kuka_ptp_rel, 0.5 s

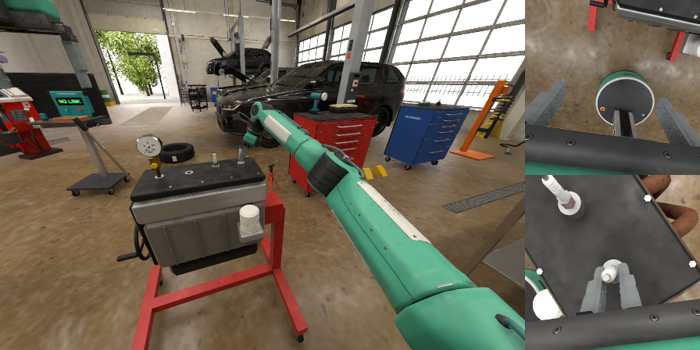R joints 96 13 -64 30 89 -91 -48, 848 -169 44, 17 40 -90, 92 -40 -1, 16. L joints 148 16 -135 50 144 -111 22, 614 236 336, 0 0 -100, 0 -100 0, 110. Torso joints 447. Camera 142 -28 336, 84 -28 -47, -32 -95 0

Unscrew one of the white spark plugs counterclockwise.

R: PTP_REL {A1 -0.43, A2 3.19, A3 -2.80, A4 7.50, A5 0.31, A6 3.19, A7 11.94}
R: GRIP(36.5)
L: PTP_REL {A1 0.03, A2 0.08, A3 0.00, A4 0.07, A5 -0.02, A6 0.02, A7 0.00}
